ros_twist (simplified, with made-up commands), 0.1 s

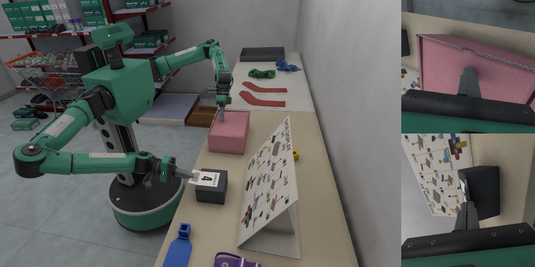R 640 -341 863, 95 21 -23, -22 -6 -97, 0. L 614 66 895, 8 -42 -90, -16 89 -43, 0. Base. Camera 1031 -920 1524, -41 73 -55, 90 43 -9

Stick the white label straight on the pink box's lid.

right_twist: {linear: {x: -0.057, y: -0.013, z: 0.211}, angular: {x: 0.00, y: 0.00, z: 0.00}}
right_gripper: {position: 0.000}
left_twist: {linear: {x: 0.000, y: 0.000, z: 0.000}, angular: {x: 0.00, y: 0.00, z: 0.00}}
left_gripper: {position: 0.000}
cmd_vel: {linear: {x: 0.000, y: 0.000}, angular: {z: 0.00}}
